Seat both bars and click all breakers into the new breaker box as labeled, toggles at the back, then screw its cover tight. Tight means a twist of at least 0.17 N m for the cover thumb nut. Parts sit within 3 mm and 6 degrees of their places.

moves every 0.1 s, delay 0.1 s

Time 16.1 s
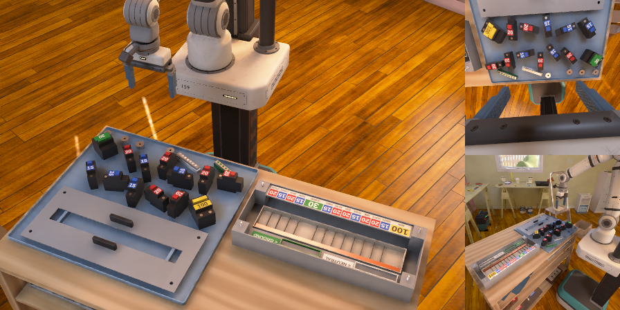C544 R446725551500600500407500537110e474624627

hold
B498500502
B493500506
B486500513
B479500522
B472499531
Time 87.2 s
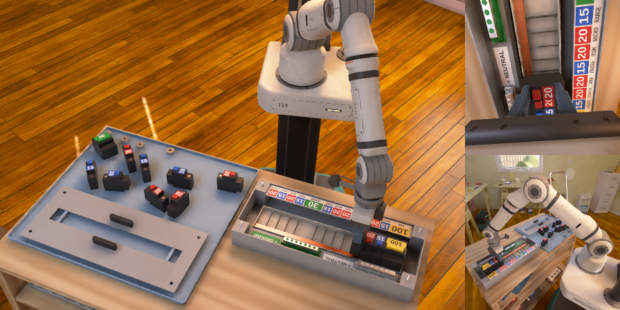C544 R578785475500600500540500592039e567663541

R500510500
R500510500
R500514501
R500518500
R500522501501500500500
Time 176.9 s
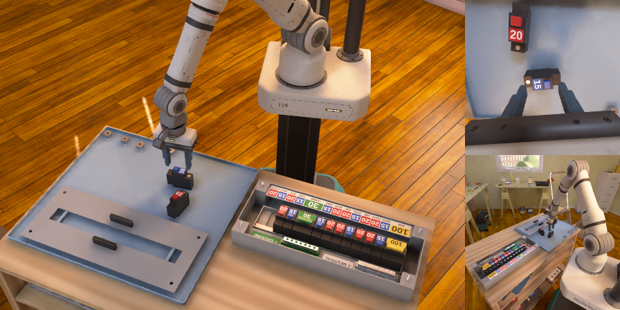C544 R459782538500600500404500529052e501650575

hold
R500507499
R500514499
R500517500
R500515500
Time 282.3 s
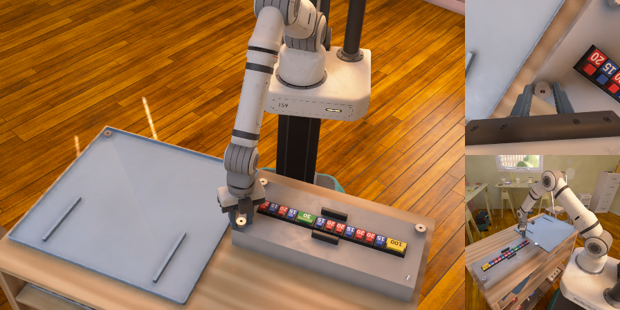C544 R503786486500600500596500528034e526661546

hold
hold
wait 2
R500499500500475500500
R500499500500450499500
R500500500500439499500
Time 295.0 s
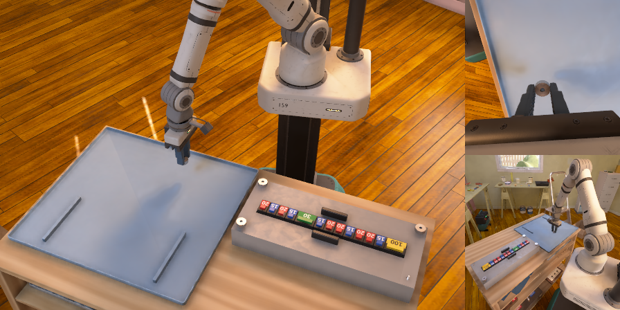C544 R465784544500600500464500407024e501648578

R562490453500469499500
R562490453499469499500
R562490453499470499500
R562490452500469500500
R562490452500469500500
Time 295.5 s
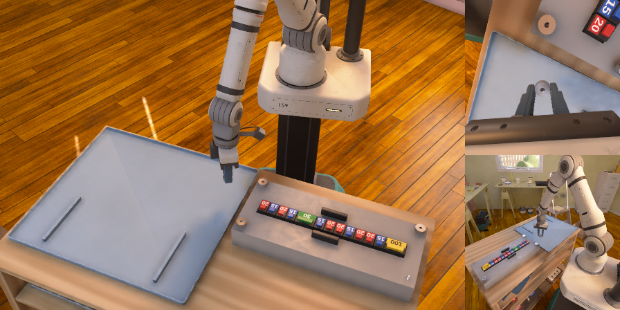C544 R497779520500600500518500402024e521644567

R562491452500469499500
R562491452500470499500
R562490452499470499500
R563490452499469499500
R563490452500469499500
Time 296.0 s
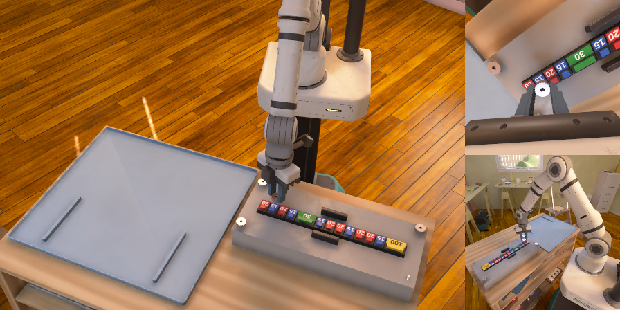C544 R530774496500600500567500426024e539646557

R562491451500469499500
R562491451499470499500
R562491452499470500500
R563490453500472500500
R563491452500475500500
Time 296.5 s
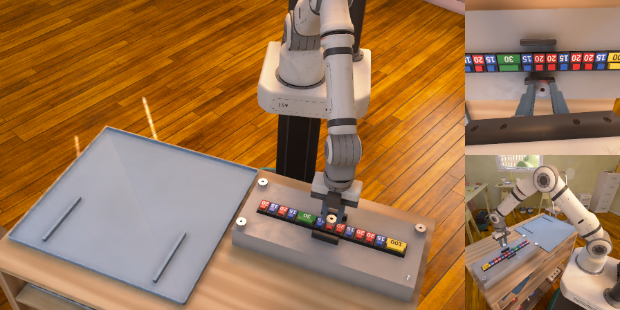C544 R562769473500600500596500472024e556654547

R562493452500479499500
R561497453499482499500
R557505457499488499500
R550513462499493500500
R536521472
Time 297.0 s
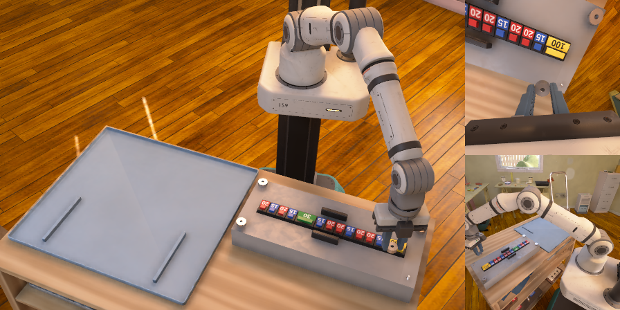C544 R596769448500600500600500504024e575679532

R523526482
R511523492500500499500
R503516497
R500507499
hold
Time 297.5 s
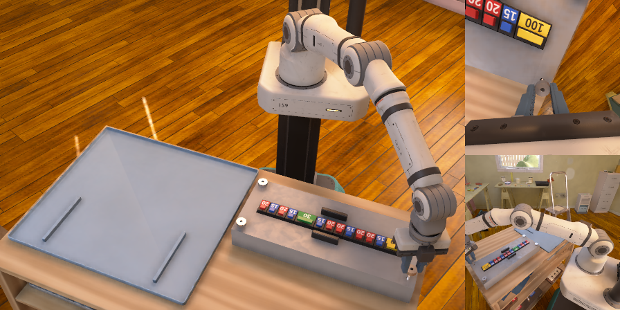C544 R602778443500600500600500505024e579692528

R500500500
hold
hold
hold
R500502501
R500505501
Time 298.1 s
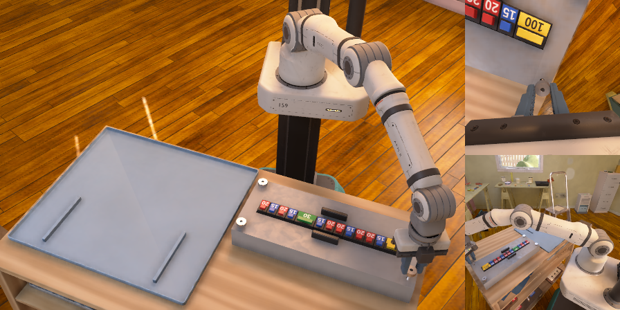C544 R602778443500600500600500505024e579692528

R500507501
R500507501
R500507500
R500507500
R500506500
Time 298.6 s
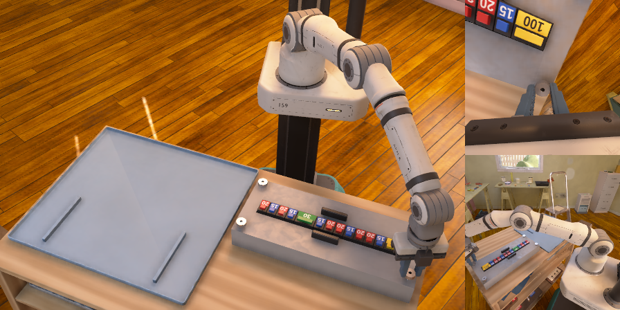C544 R602782443500600500600500505024e579694528

R500505500500504500500
R500503501500525501500
R500503500500548500500
R500503500500560500500
R500503500500563501500
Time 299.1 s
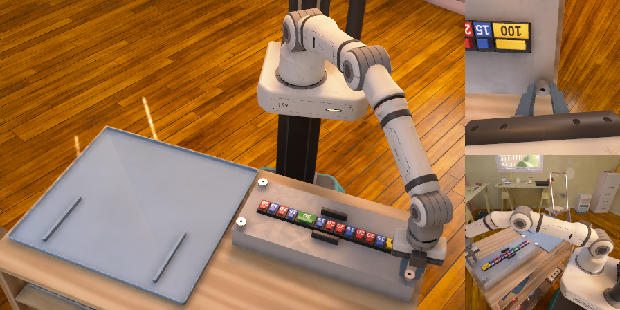C544 R602783443501600500592499461024e579694527

R500503500500564501500
R500503500500564500500
R500503500500563500500
R500503500500563501500
R500503500500564500500
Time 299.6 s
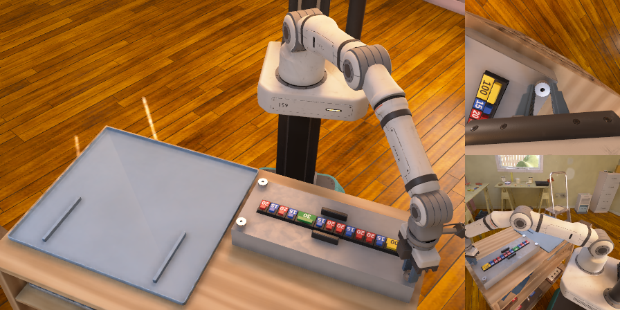C544 R602783443500600500506500400024e579694527

R500503500500564500500
R500503500500564500500
R500503500500563500500
R500503500500563500500
R500503500500564500500
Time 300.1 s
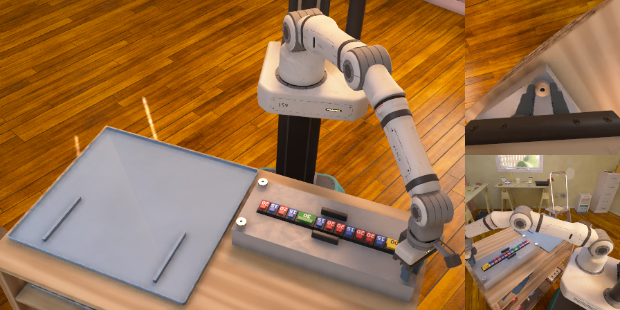C544 R602783443500600500413500451024e579694527

R500503500500564500500
R500503500500564500500
R500503500500563500500
R500503500500563500500
R500503500500564500500
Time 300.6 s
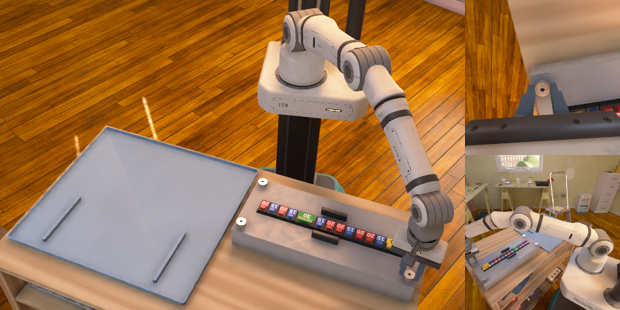C544 R602783443500600500425500566024e579695527

R500503501500564500500
R500503501500563500500
R500503501500563500500
R500503501500564500500
R500503501500564500500
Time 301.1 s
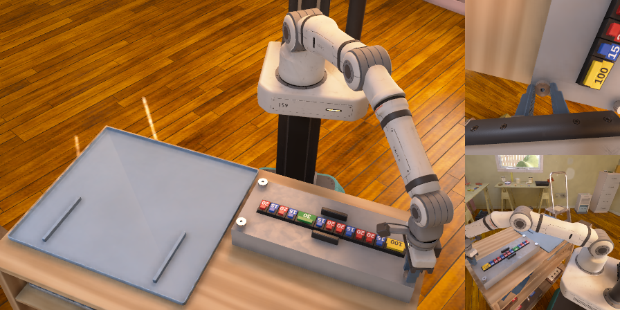C544 R602783443500600500516500599024e579695527

R500502501500564500500
R500502501500559500500
R500502501500539500500
hold
hold
